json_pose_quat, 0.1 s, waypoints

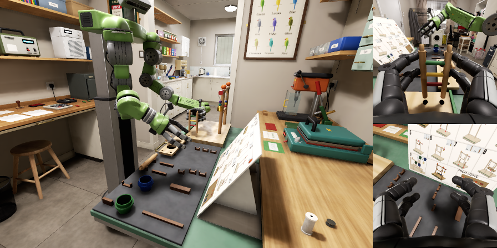R 472 -398 183, 77 29 -57, 35 -94 0, 66, tips 18 -41 146, 18 41 147, -18 41 147, -18 -41 147. L 434 -8 160, -13 -99 0, -99 13 0, 59, tips 19 38 146, 18 -37 146, -18 -37 146, -18 38 147. Base. Camera 624 -1006 462, -22 92 -33, 97 24 3
{"right": {"position": [0.472, -0.398, 0.183], "rotation": [0.082, -0.873, -0.155, -0.455], "gripper": 0.066, "thumb": [0.018, -0.041, 0.146], "index": [0.018, 0.041, 0.147], "middle": [-0.018, 0.041, 0.147], "ring": [-0.018, -0.041, 0.147]}, "left": {"position": [0.434, -0.008, 0.160], "rotation": [0.530, 0.467, -0.531, 0.467], "gripper": 0.059, "thumb": [0.019, 0.038, 0.146], "index": [0.018, -0.037, 0.146], "middle": [-0.018, -0.037, 0.146], "ring": [-0.018, 0.038, 0.147]}, "base": [0.000, 0.000, 0.000]}

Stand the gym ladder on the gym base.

{"left": {"position": [0.434, -0.008, 0.146], "rotation": [0.528, 0.469, -0.530, 0.469], "gripper": 0.044, "thumb": [0.019, 0.027, 0.145], "index": [0.018, -0.020, 0.143], "middle": [-0.018, -0.019, 0.143], "ring": [-0.018, 0.021, 0.144]}, "base": [0.000, -0.001, 0.000]}
